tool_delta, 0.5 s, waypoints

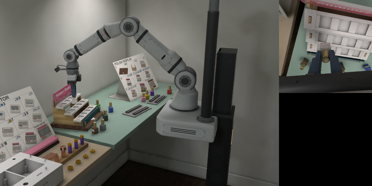R -371 614 1847, 1 100 0, -2 0 100, 17. Camera 807, 0 31 95, 100 -1 0

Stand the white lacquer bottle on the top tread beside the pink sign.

R566506494500501529494
